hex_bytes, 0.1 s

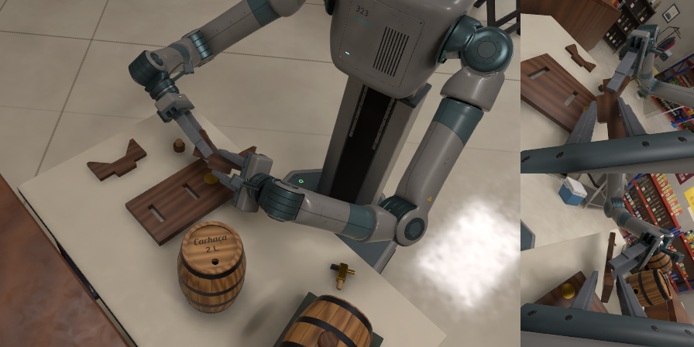R -46 953 824, 65 45 -61, -21 -67 -72, 40. L -16 960 792, -53 44 73, 23 -75 62, 44. Base. Camera 1101, 7 78 62, 100 -8 0

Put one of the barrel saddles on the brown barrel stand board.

800800800800800800FFF800800800800800800BC0800800800
